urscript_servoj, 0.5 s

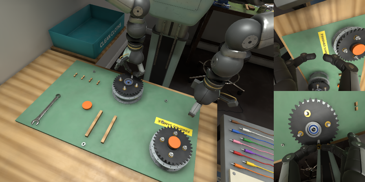R joints 100 24 -113 133 -69 -6 -56, 342 -93 110, 0 0 -100, -31 -95 0, 9, tips 0 -15 129, 23 82 143, 0 12 131, -23 83 143. L joints 111 41 -122 118 -67 6 -35, 463 209 144, 0 0 -100, 95 -31 -1, 16, tips 0 18 129, 23 -102 129, 0 -16 131, -23 -102 130. Torso joints 761. Base. Camera 869 65 626, -64 -15 -76, -34 94 10
servoj([1.7507, 0.4220, -1.9764, 2.3160, -1.2105, -0.0999, -0.9853]) # right
rq_move(237) # right
set_thumb([0.000, -0.015, 0.129]) # right
set_index([0.023, 0.082, 0.143]) # right
set_middle([0.000, 0.012, 0.131]) # right
set_ring([-0.023, 0.083, 0.143]) # right
servoj([1.9386, 0.7093, -2.1251, 2.0508, -1.1764, 0.1074, -0.6046]) # left
rq_move(222) # left
set_thumb([0.000, 0.018, 0.129]) # left
set_index([0.023, -0.102, 0.129]) # left
set_middle([0.000, -0.016, 0.131]) # left
set_ring([-0.023, -0.102, 0.130]) # left
set_torso([0.761])
set_base([0.000, 0.000, 0.0000])

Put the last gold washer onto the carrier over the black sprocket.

servoj([1.7293, 0.4164, -1.9899, 2.2927, -1.2025, -0.1210, -1.0045]) # right
rq_move(255) # right
set_thumb([0.000, -0.012, 0.128]) # right
set_middle([0.000, 0.006, 0.128]) # right
set_ring([-0.023, 0.082, 0.143]) # right
rq_move(221) # left
set_middle([0.000, -0.015, 0.131]) # left
set_ring([-0.023, -0.102, 0.129]) # left
set_base([0.000, 0.000, 0.0003])
